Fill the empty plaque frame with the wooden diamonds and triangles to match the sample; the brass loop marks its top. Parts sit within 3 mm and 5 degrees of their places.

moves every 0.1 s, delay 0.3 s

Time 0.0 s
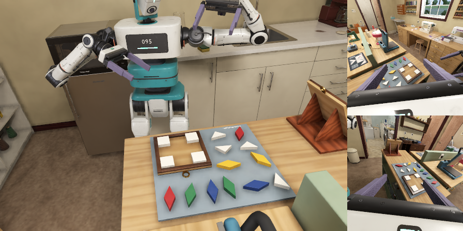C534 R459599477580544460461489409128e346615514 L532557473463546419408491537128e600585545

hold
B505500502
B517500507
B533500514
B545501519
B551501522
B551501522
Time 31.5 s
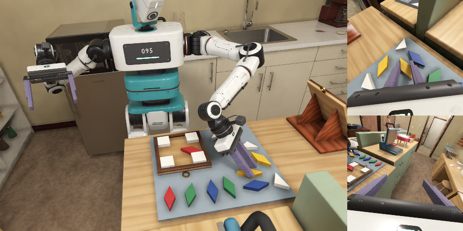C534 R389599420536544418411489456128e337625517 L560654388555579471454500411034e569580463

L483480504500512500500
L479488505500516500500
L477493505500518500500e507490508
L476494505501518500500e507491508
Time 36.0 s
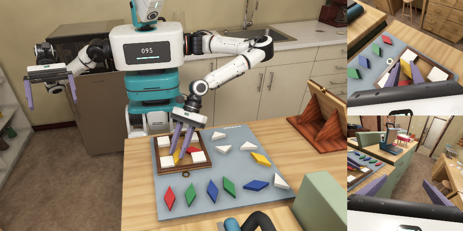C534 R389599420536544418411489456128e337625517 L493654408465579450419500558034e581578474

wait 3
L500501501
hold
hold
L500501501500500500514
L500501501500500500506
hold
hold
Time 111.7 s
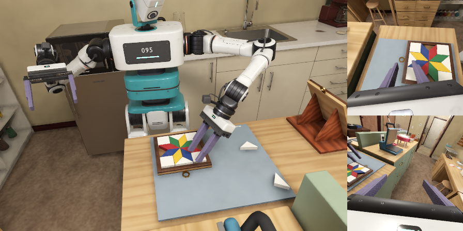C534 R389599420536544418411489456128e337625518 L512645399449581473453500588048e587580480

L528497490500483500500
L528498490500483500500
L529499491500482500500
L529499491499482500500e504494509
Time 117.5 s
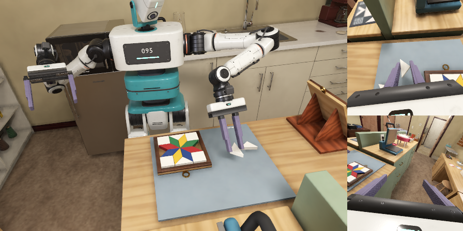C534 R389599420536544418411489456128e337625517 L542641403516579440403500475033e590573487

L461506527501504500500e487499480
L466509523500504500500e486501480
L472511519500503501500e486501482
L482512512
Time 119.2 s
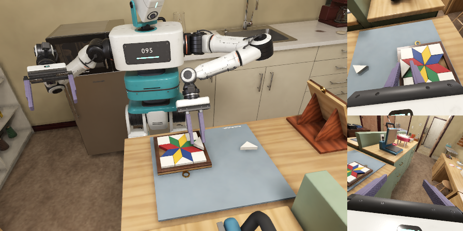C534 R390599420536544418411489456128e337625518 L515652422509579439401500485033e579576472

L498501499
L499502500
L499503500
hold
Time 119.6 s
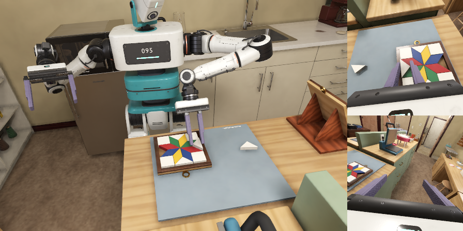C534 R389599420536544418411489456128e337625518 L514652421510579439401500485033e578576471

L500501500
hold
hold
hold
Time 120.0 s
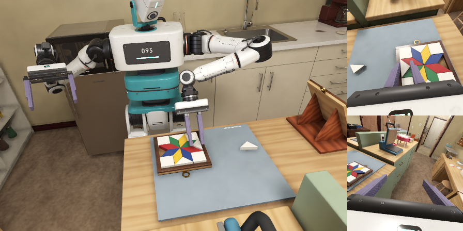C534 R389599420536544418411489456128e337625518 L514653421510579439401500485033e578577471

L500500500500500500514
L500500500500500500506
hold
hold
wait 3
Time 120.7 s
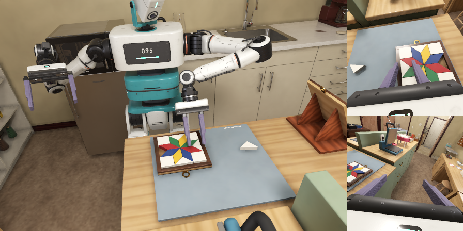C534 R389599420536544418411489456128e337625518 L514653421510579439401500485039e578577471

hold
L502492500500499500500
L505484500500496500509
L512484501500491500500e499489502
L519487501500487500500
L523490501500484500500
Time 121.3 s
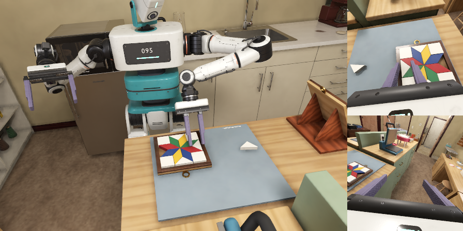C534 R389599420536544418411489456128e337625518 L514651421510579439401500483039e579575472

L524493502500482500500
L525495502500482500500
L525496502500481499500
L525497502500481499500
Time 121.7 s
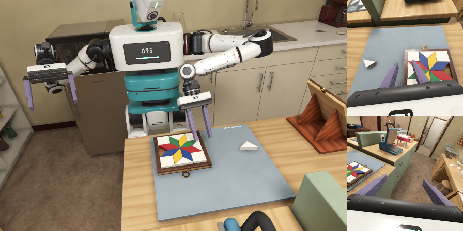C534 R389599420536544418411489456128e337625518 L523645422523579443407500463048e579572473

L524498502500482500500e499497500
L525498502500482500500
L525498502500482500500
L524500502500482500500
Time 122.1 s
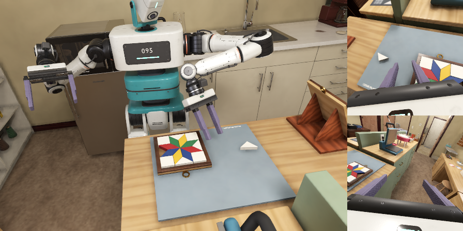C534 R389599420536544418411489456128e337625518 L534644423538579452421500438048e579572473

L524501502500482499500
L525501502500482499500
L524501502500482500500
L524502502500482500500
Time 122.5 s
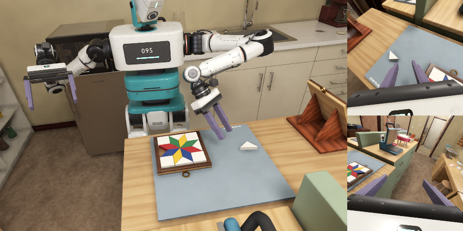C534 R389599420536544418411489456128e337625518 L547643424551579466445500417048e580573474

L524503503500482500500
L524504503500482500500e501502501
L523505503500482500500e500501500
L521507502500484499500
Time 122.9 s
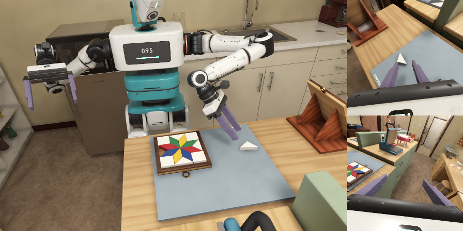C534 R389599420536544418411489456128e337625518 L557644425558579482470500404048e581575474

L517509502500487499500
L511510501500492500500
L505511501500496500500
L502508500
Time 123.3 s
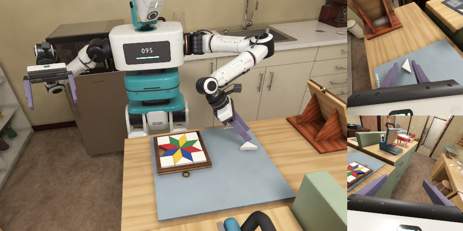C534 R389599420536544418411489456128e337625518 L566647426561579496493500400048e581576474

hold
L500501500
hold
hold
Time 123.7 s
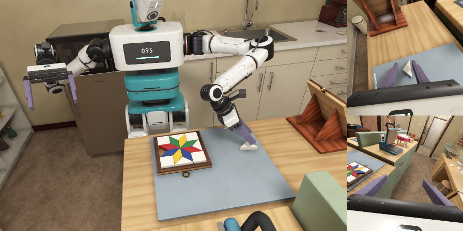C534 R389599420536544418411489456128e337625518 L568651426562579499499500400048e581578474

hold
L499506499
L499513499
L499514500
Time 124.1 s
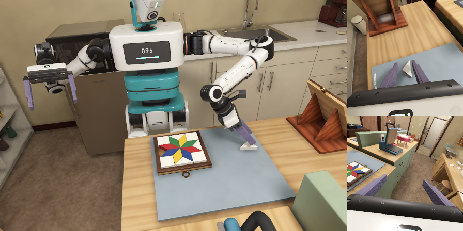C534 R389599420536544418411489456128e337625518 L568651426562579499498500400048e581578474

L499510500
L500507500
L500504500
hold
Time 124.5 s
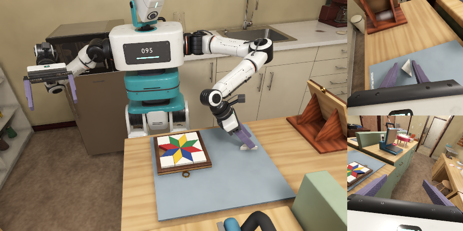C534 R389599420536544418411489456128e337625518 L568657426562579499499500400048e581580473

hold
L500500500500500500482
hold
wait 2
L500500500500500500494
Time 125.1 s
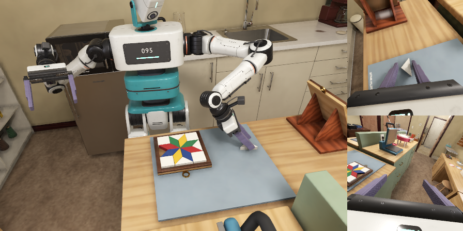C534 R389599420536544418411489456128e337625518 L568657426562579499498500400048e580581473

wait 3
L500491500
L499482500500501500500
L492476499500504500500
L484474498500507500500e496484498
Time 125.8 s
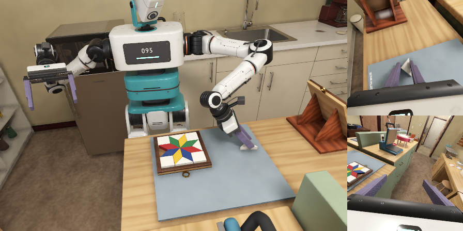C534 R389599420536544418411489456128e337625518 L568657426562579499498500400033e581580473

L473479496500512500500e491479494
L466486495500516500500e486481490
L463492495500517500500
L463495495501517500500
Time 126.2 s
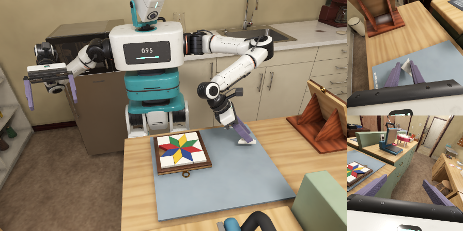C534 R390599420536544418411489456128e337625518 L563646425561579493490499401033e579573472

L463496495500517500500
L462496495500517500500
L462497495500517500500
L462499495500517501500e484494490
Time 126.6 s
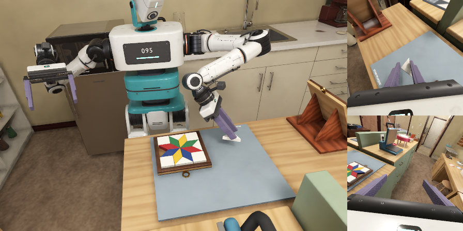C534 R389599420535544418411489456128e337625518 L546643423558579478464500407033e572570467

L462499495500517501500
L462499496500517500500
L462500496500517500500
L462501495500518501500
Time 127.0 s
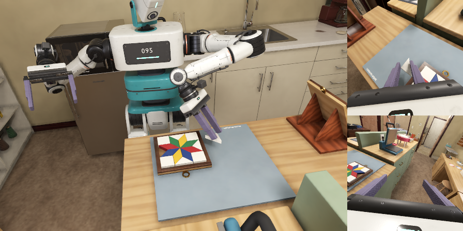C534 R389599420535544418411489456128e337625517 L529642421550579463441500419033e565568462

L462501495500518501500
L462501496500517500500e483497492
L462502496500517500500e481498492
L462503495500517500500e484499493
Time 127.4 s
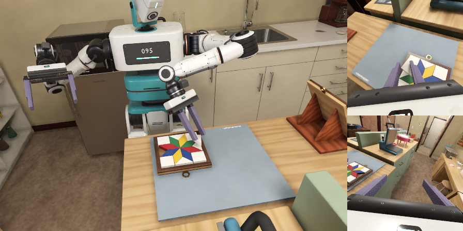C534 R389599420535544418411489456128e337625517 L512642419538579451421500438033e557568458

L462505495500517501500e485501494
L463506496500517501500e488508494
L466507497500516500500e490511494
L472509497500513500500
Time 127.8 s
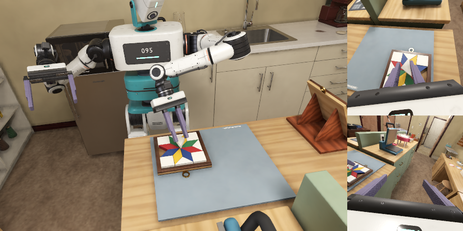C534 R389599420536544418411489456128e337625518 L495643417524578443408500461033e549567455

L482510498500508501500
L492510499500504501500
L498507500
L500504500
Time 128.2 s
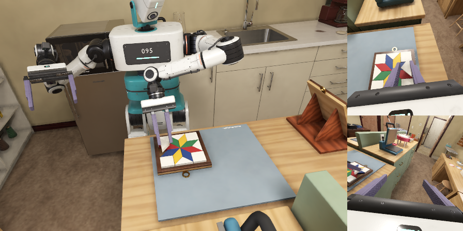C534 R389599420536544418411489456128e337625517 L481646416512579439402501482033e544571452

hold
hold
hold
L500502500
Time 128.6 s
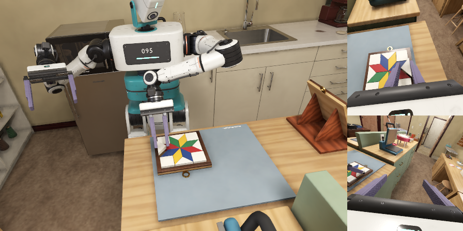C534 R389599420536544418411489456128e337625517 L480649416510579439401500484033e544573452

L499505500
L499507501
L500506500
L502504500
L503502501
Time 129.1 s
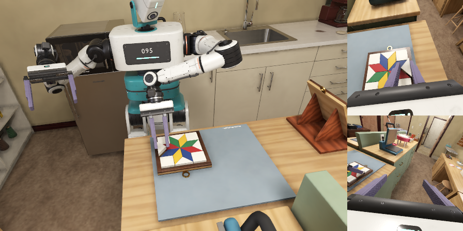C534 R389599420536544418411489456128e337625517 L479651416510579439401500484033e544574452

L503501501
L502501500
L501502500
L500502500
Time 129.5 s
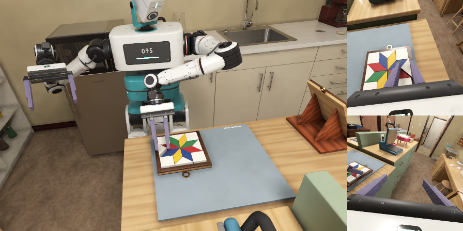C534 R389599420536544418411489456128e337625517 L481652416510579439401500484033e545575452

L500502500
L500502500
hold
hold
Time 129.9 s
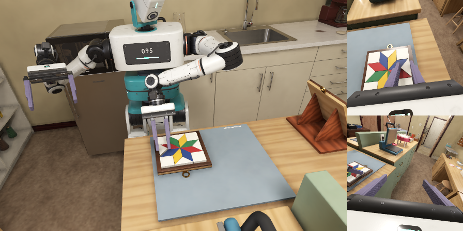C534 R389599420536544418411489456128e337625517 L481653416510579439401500484033e545575452

hold
L500500500500500500515
L500500500500500500506
hold
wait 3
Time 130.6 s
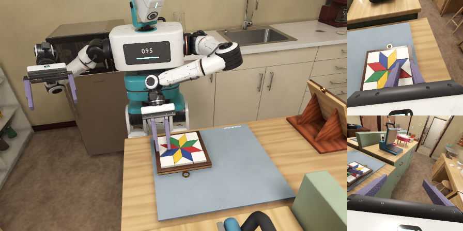C534 R389599420536544418411489456128e337625517 L481653416510579439401500484033e545575452

hold
hold
L500491500
L500482501500500500540
L501472503500501500540e505481505
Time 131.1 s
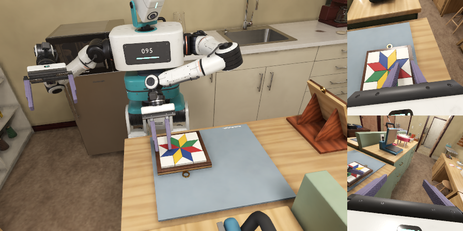C534 R389599420536544418411489456128e337625517 L481653416510579439401500484039e545575452

L503464505500501500540
L507460510499503500540
L511460516499504500540
L516464523499506499540
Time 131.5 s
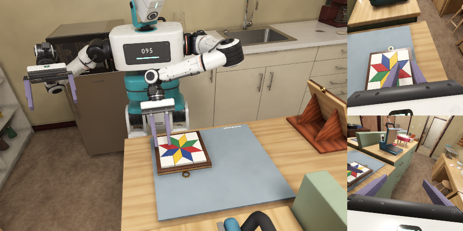C534 R389599420536544418411489456128e337625518 L481641417509579439401500485067e547568454

L519471527499507499540
L518479527499507500536e529488521
L517486525499507500500e526491521
L512493519500505499500
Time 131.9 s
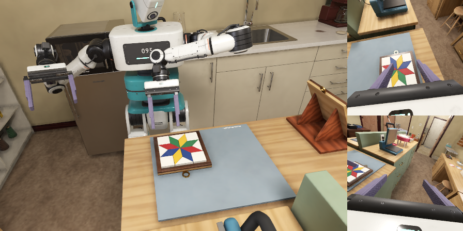C534 R389599420536544418411489456128e337625518 L488625427504577437400500494113e559560461

L508497512500503500500
L504498506
hold
hold
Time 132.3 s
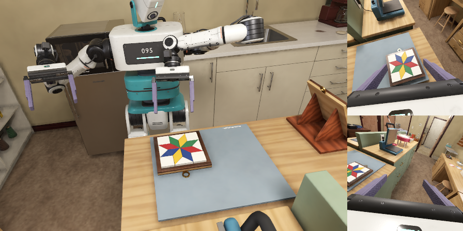C534 R390599421536544418411489456128e337625518 L493621435499576436400500502128e568557468

hold
hold
hold
hold
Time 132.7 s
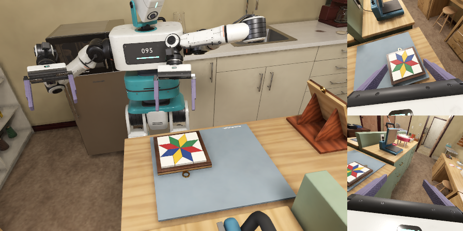C534 R389599420536544418411489456128e337625518 L494621436498576436400500503128e569557469

hold
hold
hold
hold
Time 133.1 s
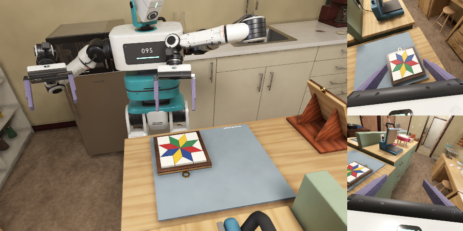C534 R389599420536544418411489456128e337625518 L494621436498577436400500502128e569557469

hold
hold
hold
